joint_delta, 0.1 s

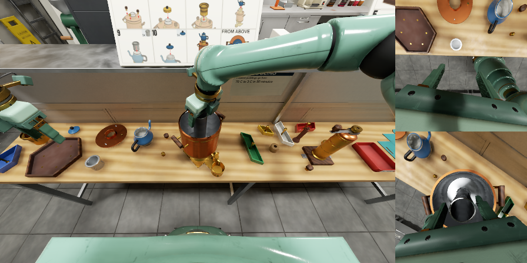R joints 114 17 -107 100 117 -77 58, 481 -6 258, 16 15 -98, 71 -71 1, 66. L joints 106 87 -91 114 134 -119 56, 379 449 284, 0 0 -100, -20 -98 0, 74. Torso joints 322. Base. Head 0 52. Camera 148 0 601, 62 0 -78, 0 -100 0

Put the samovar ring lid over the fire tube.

R506501503501508496500500 L495496498495490511500515 B500500500
